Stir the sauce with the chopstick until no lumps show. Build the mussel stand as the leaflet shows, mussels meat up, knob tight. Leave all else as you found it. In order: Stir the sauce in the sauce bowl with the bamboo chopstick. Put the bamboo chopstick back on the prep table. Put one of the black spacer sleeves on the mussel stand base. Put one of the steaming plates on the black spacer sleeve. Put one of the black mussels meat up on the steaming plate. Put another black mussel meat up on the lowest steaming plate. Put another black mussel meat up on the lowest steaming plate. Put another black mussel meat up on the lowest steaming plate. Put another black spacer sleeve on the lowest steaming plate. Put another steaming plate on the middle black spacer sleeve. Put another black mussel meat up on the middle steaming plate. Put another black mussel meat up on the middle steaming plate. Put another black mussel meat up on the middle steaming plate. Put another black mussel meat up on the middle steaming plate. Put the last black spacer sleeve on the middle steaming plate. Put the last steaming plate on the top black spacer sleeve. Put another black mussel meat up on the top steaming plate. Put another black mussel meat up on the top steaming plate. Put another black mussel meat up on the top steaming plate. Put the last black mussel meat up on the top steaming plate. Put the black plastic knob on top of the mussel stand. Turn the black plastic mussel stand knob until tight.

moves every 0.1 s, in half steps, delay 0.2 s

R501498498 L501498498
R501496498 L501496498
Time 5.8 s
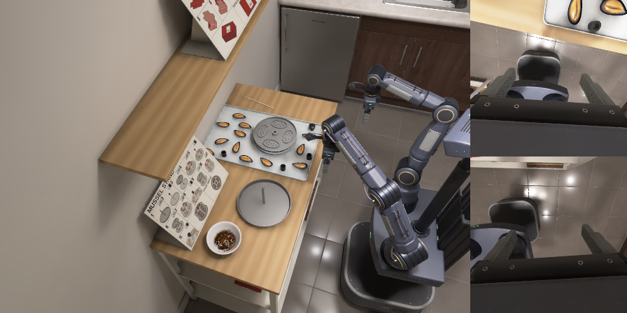C554 R619836546500600500526500597110e685797508 L565834480500600500526500597110e606805420

R502488496e500488500 L502488496e500488500
R502476496e500476500 L502476496e501474498
R502464496e500464500 L502466496e501464498
R501456498e500460500 L501458498e499462502
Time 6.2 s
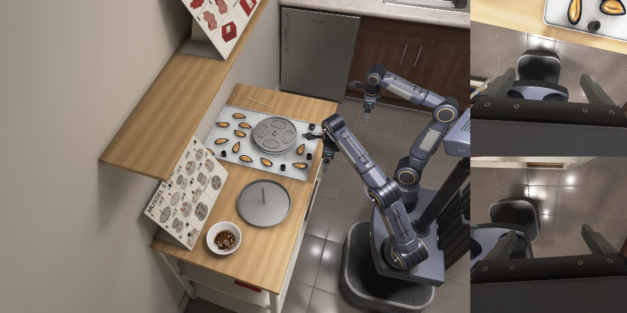C554 R619833546500600500526500597110e685794508 L565831480500600500526500597110e606802420

R501448498e497458501 L501448498e497460505
R501448498e497458501 L501448498e497462505
R502454496e499458502 L502454496e499460502
R502456496e500458500 L502456496e500458500
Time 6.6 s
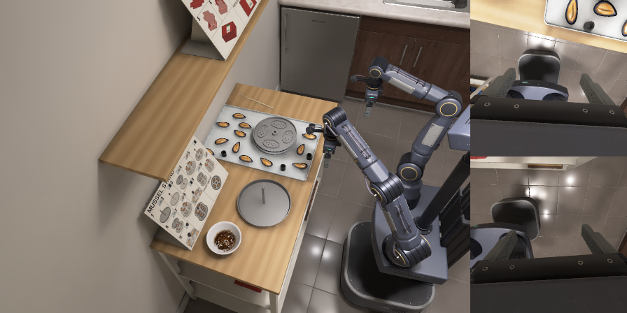C554 R619824546500600500526500597110e684787508 L564822480500600500526500597110e605796421

R502458496e500458500 L504458497e500458500
R503456499e500458500 L503456499e500458500
R501456498e500458500 L501456498e499458502
R502456496e500458500 L501456498e500458500
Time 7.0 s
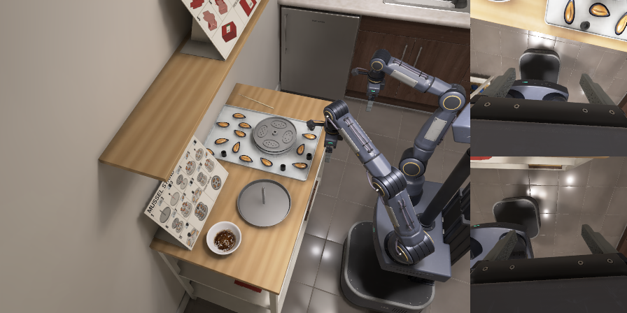C554 R619813546500600500526500597110e684776508 L565812480500600500526500597110e605784421

R502456496e500458500 L502456496e500458500
R502456496e500458500 L502456496e500460500
R501456498e500458500 L502456496e500458500
R501458498e500458500 L501460498e500458500
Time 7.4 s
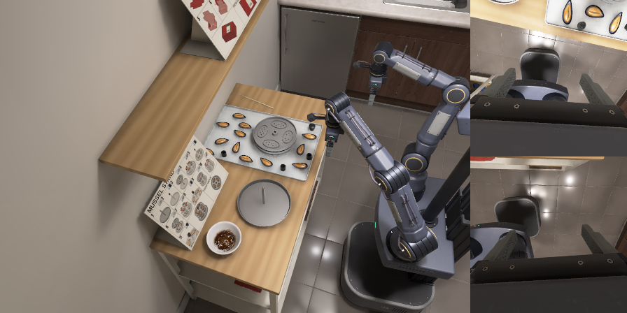C554 R619805546500600500526500597110e684769508 L565803480500600500526500597110e605778421

R501458498e500458500 L501458498e500458500
R502458496e500458500 L502458496e500458500
R502458496e500460500 L502458496e500460500
R502456496e500460500 L502456496e500460500
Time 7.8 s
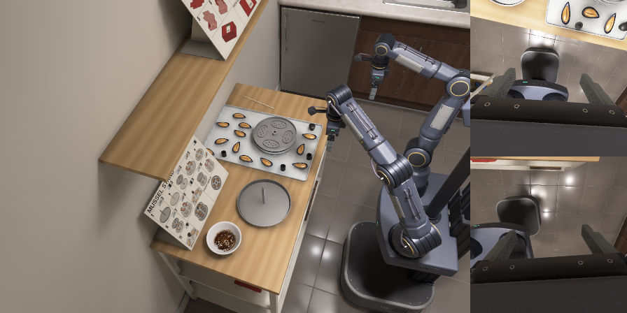C554 R619795546500600500526500597110e684757508 L564793480500600500526500597110e605766421

R502460496e500460500 L501460498e500460500
R502466496e503458499 L501468498e501456494
R504476497e504466497 L502478496e502462492
hold
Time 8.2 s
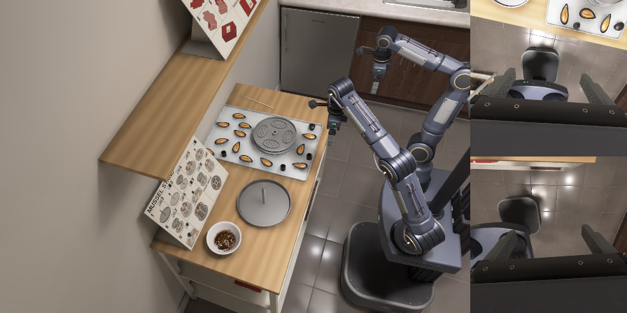C554 R619787546500600500526500597110e684751508 L564786480500600500526500597110e605759421

R501496498 L502496496
hold
hold
hold
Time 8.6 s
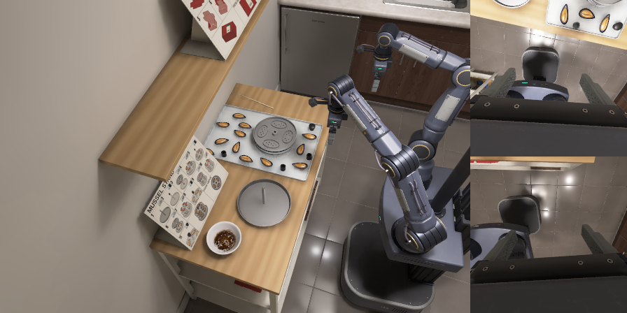C554 R619786546500600500526500597110e685746508 L564784480500600500526500597110e606754420

hold
R502498496 B504499506
B511496520
B521493536
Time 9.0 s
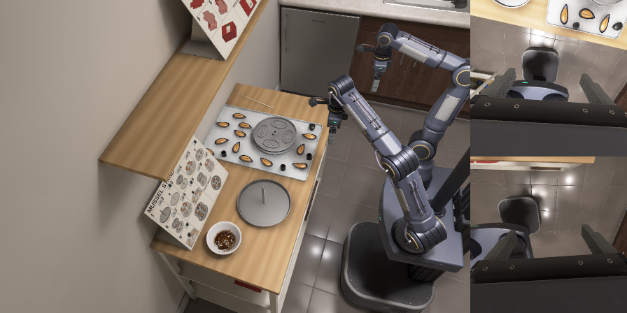C554 R619786546500600500526500597110e685747508 L564784480500600500526500597110e606755420

B529491550
B535490560
B539489568
B540489568
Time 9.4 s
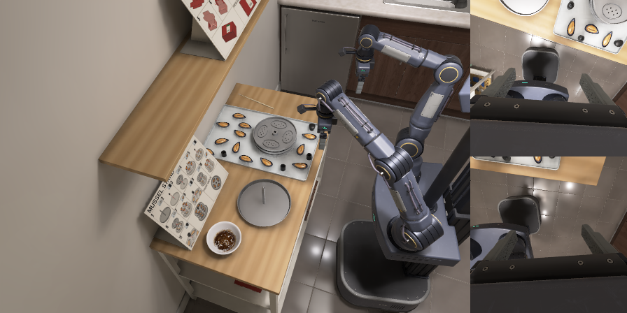C554 R597786545500600500514500599110e670747514 L551784473500600500514500599110e600755419

B539489567
B535490561
B529491551
B522493538
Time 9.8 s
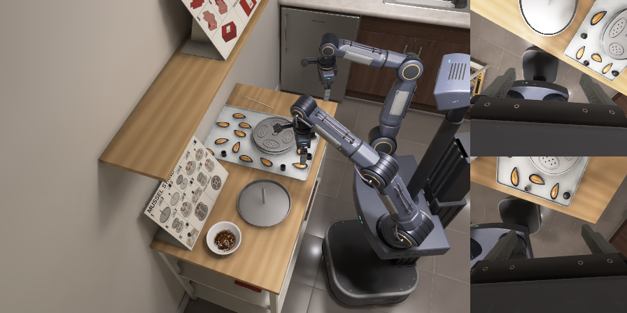C554 R556786536501600500491500600110e631747522 L527784455500600500491500600110e587755413

B513496523
hold
hold
hold
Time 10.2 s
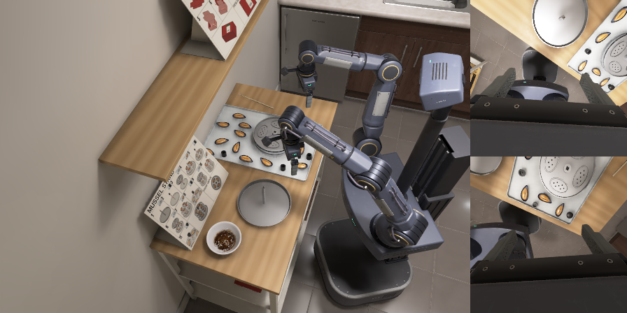C554 R543786530501600500483500599110e619747523 L521784447500600500483500599110e583754410

hold
hold
hold
hold
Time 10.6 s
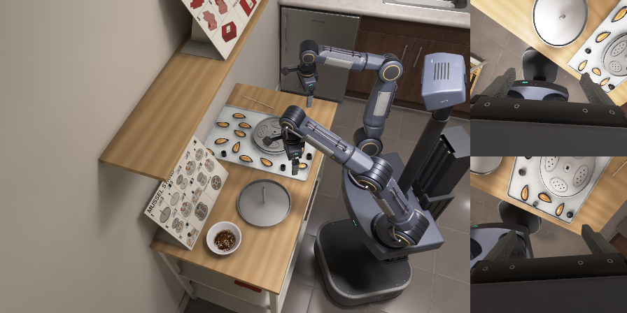C554 R543786531501600500484500599110e619747523 L521784448500600500484500599110e583755410

R499498506500502500500 L506504487500502500500
R490504520500504500500 L511512474500506500500
R481522538500512500500 L517522453501510503500
R474542552500518500500 L523530436501514503500
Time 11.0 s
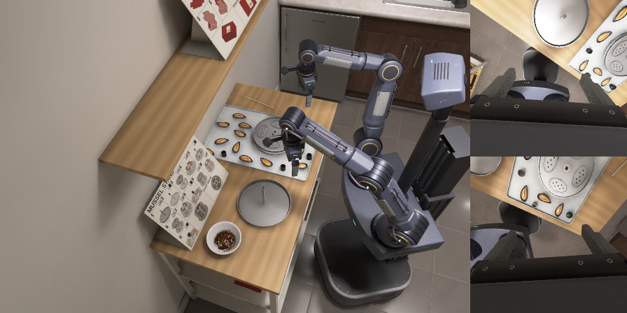C554 R542786533501600500485500599110e617746523 L522785445500600500486500599110e585753407

R469558563502520501500 L529536420501518503500
R466566568502520501500 L530540412501518503500
R465570570502520501500 L532544409501520503500
R464570572502518501500 L532544409499520502500
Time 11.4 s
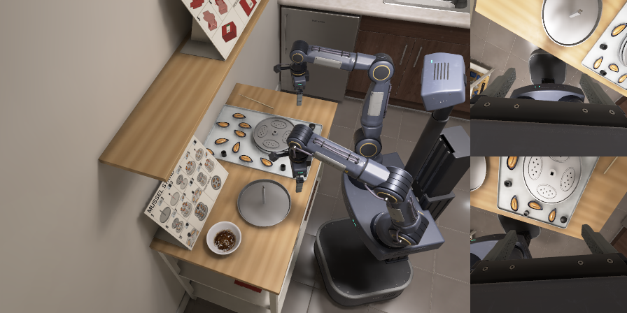C554 R535798546501600500499500600110e609746523 L527793429498600501498499600110e596747392

R464570572501518503500 L532544409499520502500
R464570572501520503500 L533544407501520503500
R465568570500518500500 L531544411501520503500
R464570572500518500500 L532544409499520502500
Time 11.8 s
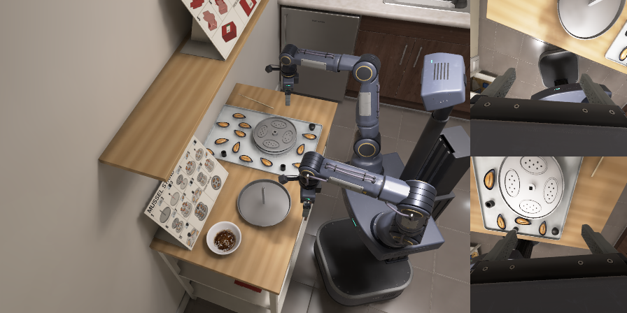C554 R527814562500600500514500599110e597748526 L533803410496600501513499599110e608745379

R463570569502518501500 L531544411500520500500
R464572572502520501490 L533544407501520503500
R464570572501520503500 L532544409501520503500
R462568571501518503469 L531544411499520502500
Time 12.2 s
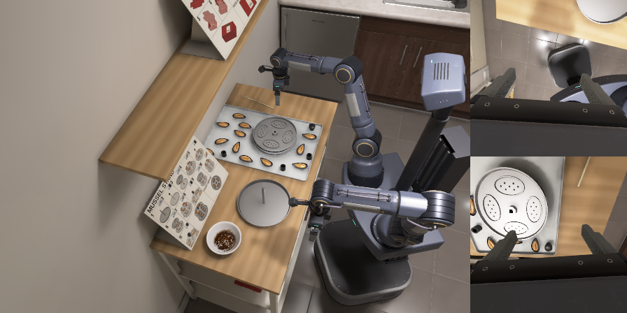C554 R520828576501600500525500597110e585753531 L539812393496600502527499596110e616745373

R462570571502518501500 L530544408499520502500
R462572571502520501460 L532544409501520503500
R463572569502520501466 L532544409501520503500
R465570570502520501464 L531544411499520502500
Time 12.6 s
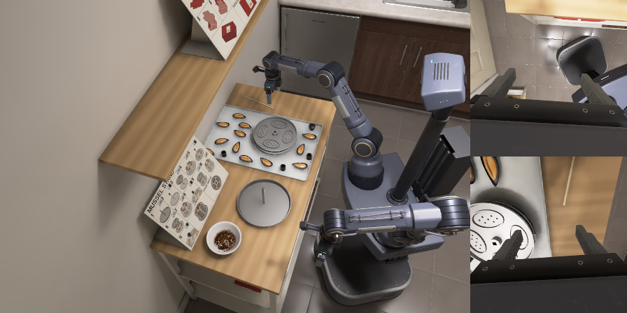C554 R511845593501600500541500591076e567769542 L546823371494600504543499591110e626746368

R467566562501518503500 L528542418499518502500
R471564553501516503500 L526536426499516502500
R481546533501510503500 L520524447499512502500
R489530517500506500500 L514516467499508502500
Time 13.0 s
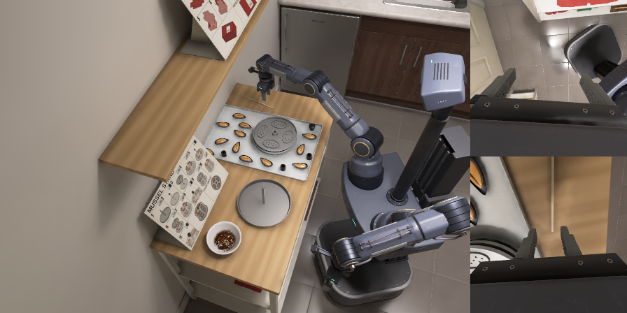C554 R503860607500600500553500585040e557790551 L552833353493600505554499584110e627747368

R496510507 L508508484
hold
hold
hold
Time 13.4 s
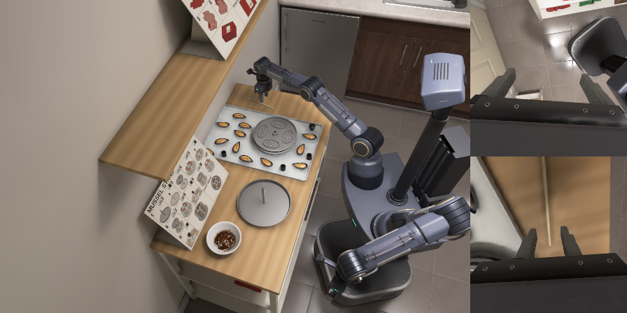C554 R502865609501600500555500583040e555796553 L554835349493600505558500582110e627747368

L501498498
hold
R504496497
hold
R504496497
hold
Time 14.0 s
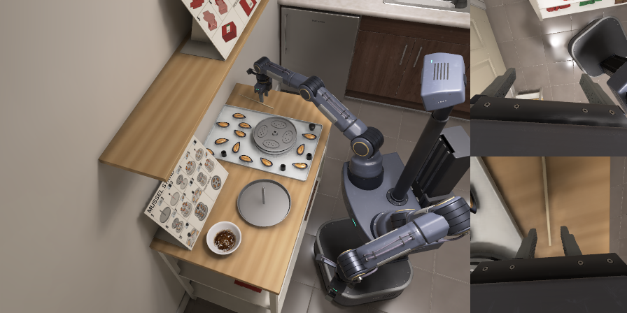C554 R502865609500600500555500583040e555796553 L553835349493600505557500582110e627747368

hold
R503508499502502501494
R504518497502502501484
R504532497499502502500
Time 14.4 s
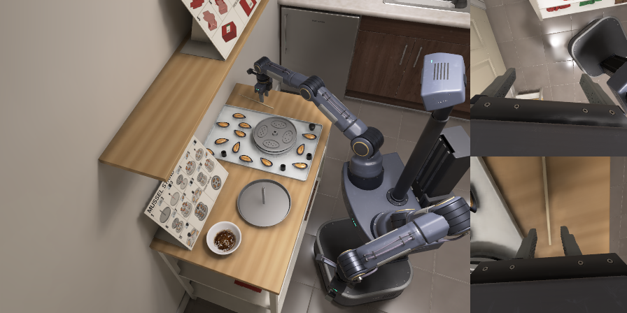C554 R502864609500600500555500584040e555795553 L553835349493600505557500582110e627747368

R504540497
R503540499500502500500
R503532499
R503522499
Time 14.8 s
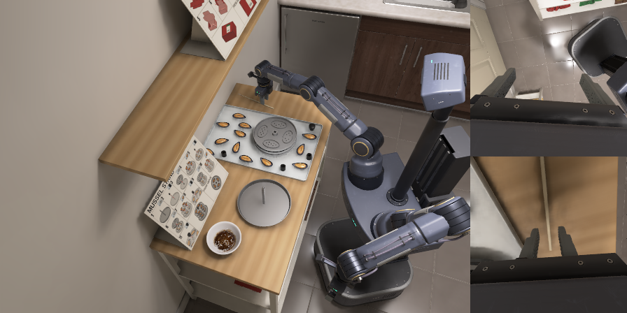C554 R502871609500600500556500583025e555796553 L553835349493600505557500582110e627747368

R503514499
hold
hold
R503500499500500500476
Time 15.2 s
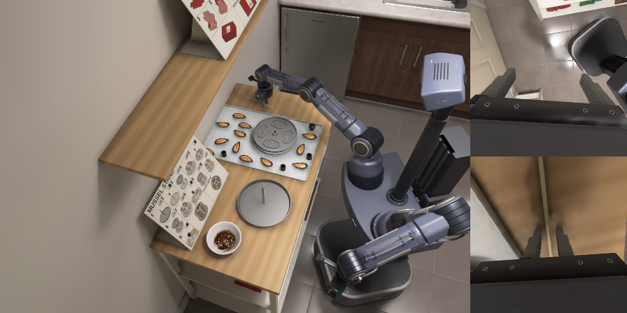C554 R502877609500600500557500582024e554798553 L553835349493600505557500582110e627747368

hold
hold
hold
hold
hold
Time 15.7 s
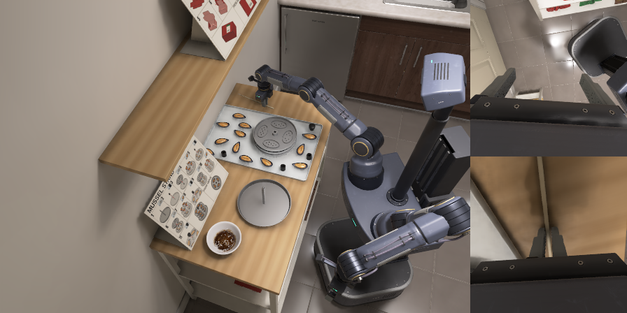C554 R503877609500600500557500582006e554799554 L553835349493600505557500582110e627747368

R501498498
R501486498
R501474498
R501464498
R503468499
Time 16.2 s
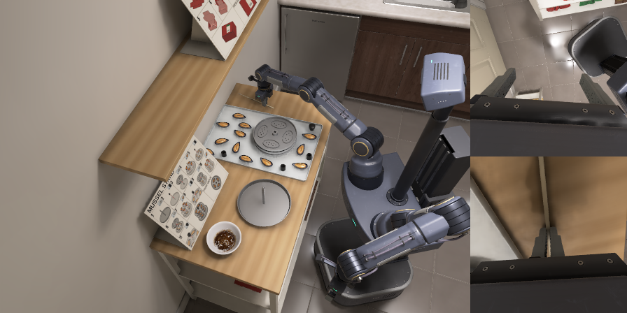C554 R502876609500600500557500582005e554798553 L553835349493600505557500582110e627747368

R503478499
hold
hold
hold
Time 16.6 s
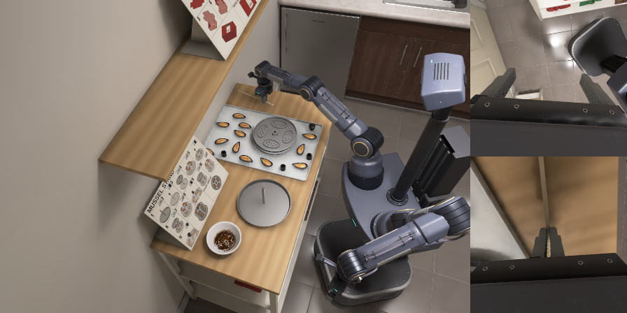C554 R502871609500600500557500582005e555796553 L553835349493600505557500582110e627747368

R501490489
R498480477498502499500
R493472452496506496500
R488466429493510492500
R483462409490514488500
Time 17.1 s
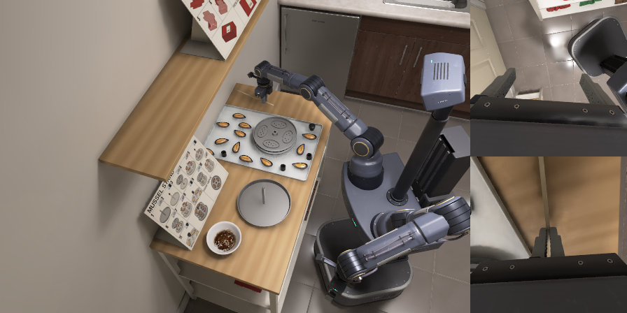C554 R502868606501600499558500582005e555792550 L553835349493600505557500582110e627747368

R481462403488516487500
R479466400488516487500
R479468395488516487500
R479470395490514488500
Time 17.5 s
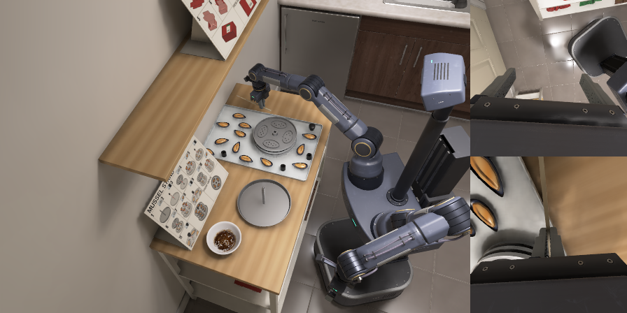C554 R497861586509599492566501575005e552785542 L553835349493600505557500582110e627747368

R476468396489514490500
R476468396487516489500
R475470398487516489500
R474470395487514491500
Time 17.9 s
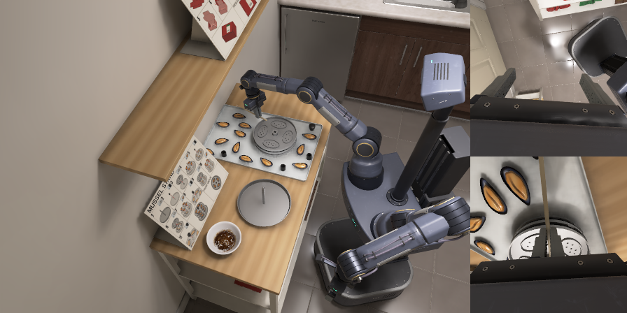C554 R492854564516597483574500567005e549781534 L553835349493600505557500582110e627747368

R474470395487514491500
R473470397486516493500
R472470399486516493500
R471468396485516490500
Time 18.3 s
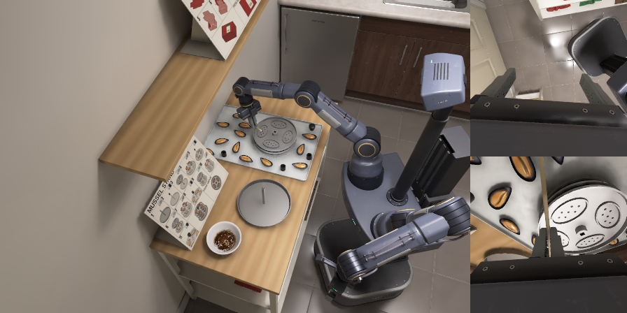C554 R486848541520594472582500558005e546781527 L553835349493600505557500582110e627747368

R471470398485516490500
R471470398484516492500
R471468398484516492500
R471468396483518494500
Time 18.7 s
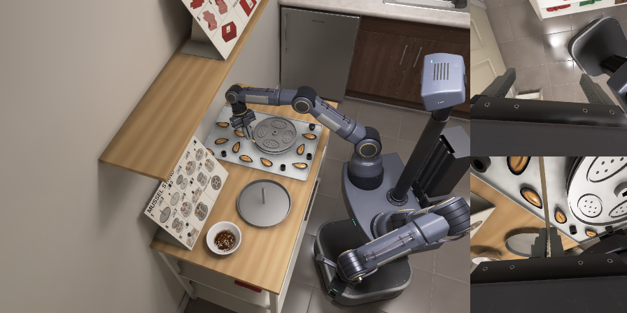C554 R480842521522589461587500549005e542783523 L553835349493600505557500582110e627747368

R473468397483518494500
R473468397482518496500
R474468395480518495500
R474468395480520495500
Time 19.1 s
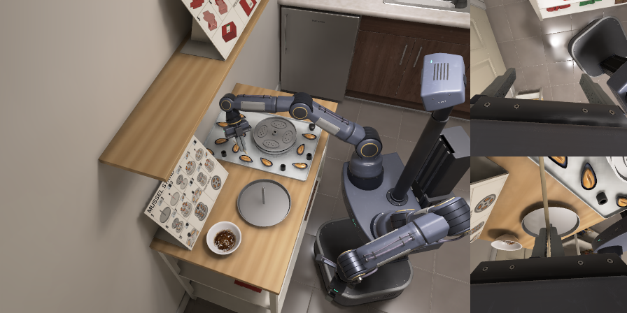C554 R473836499521582447593500537005e538785516 L553835349493600505557500582110e627747368

R471468396480520495500
R471468396479520496500
R470470395479520496500
R470468395479520498500
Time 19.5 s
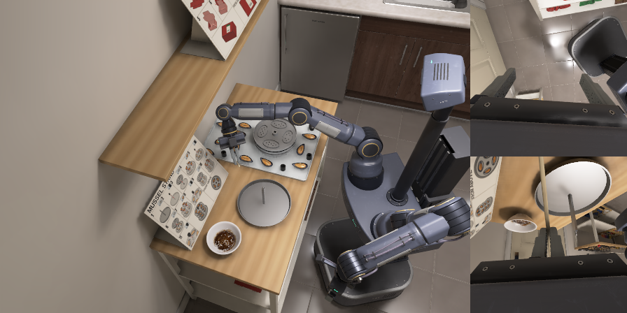C554 R466828474515572432598500522005e536787509 L553835349493600505557500582110e627747368

R468470399478520500500
R467468396478522500500
R468470399478522500500
R470472400478522500500
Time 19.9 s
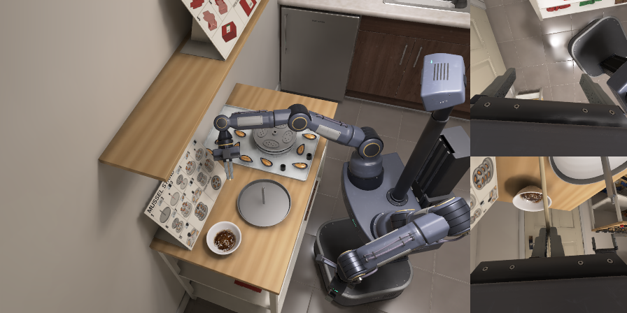C554 R460823453507562422600500509005e534788504 L553835348493600505557500582110e627747368

R471472398477524502500
R475472398476524504500
R480474398475524505500
R482476402477524506500
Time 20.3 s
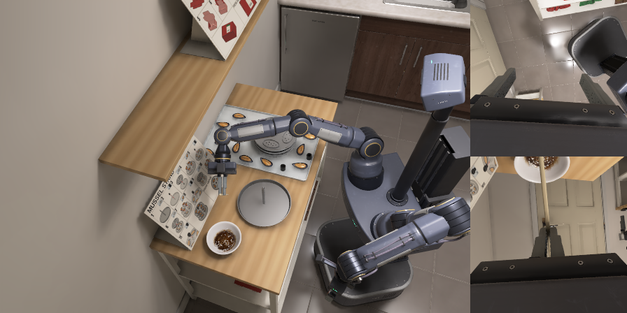C554 R452816428491546411599500490005e534787495 L553835348493600505557500582110e627747368

R485480405477524506500
R490486421479522507500
R494494441481520506500
R496504462489512504500
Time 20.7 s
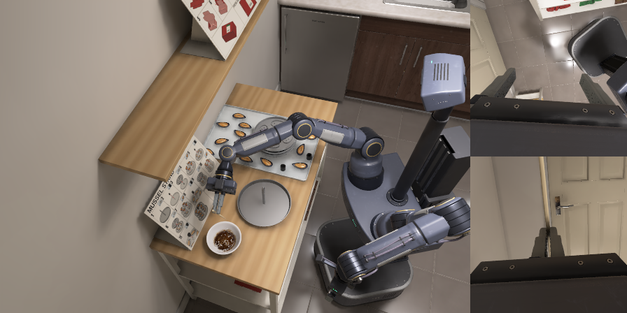C554 R448812409476531408597500475005e535786491 L553835348493600505557500582110e627747368

R499510479495506502500
R501508489
hold
hold
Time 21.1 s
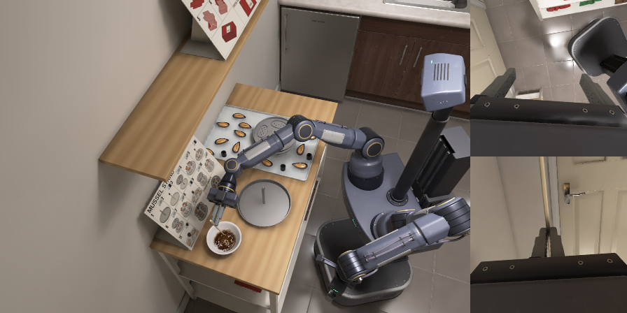C554 R447813398466521408594499465005e535787489 L553835348493600505557500582110e627747368

R503498504
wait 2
R503498504
R504498506
hold
